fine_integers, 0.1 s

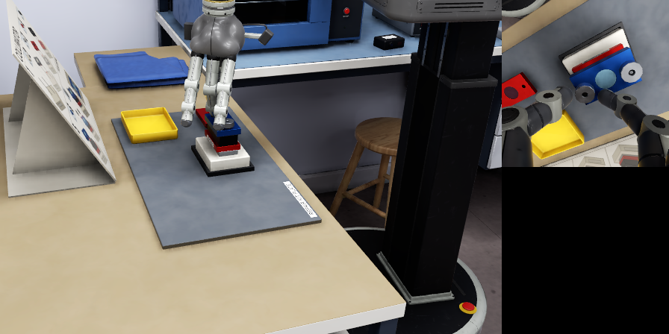R 546 250 962, 0 0 -100, 40 91 0, 30, tips 0 -28 176, 30 115 165, 0 26 178, -30 116 165. Camera 765 1437 1458, -21 -86 -47, -97 22 3
54624,24963,96204,-6482,-30718,-39,3001,0,-2774,17582,3034,11540,16462,0,2557,17804,-3034,11564,16452

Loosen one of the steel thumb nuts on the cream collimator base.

54639,24964,96188,-13488,-28359,-36,3002,0,-2720,17575,3034,12342,15810,0,2547,17794,-3034,12408,15736
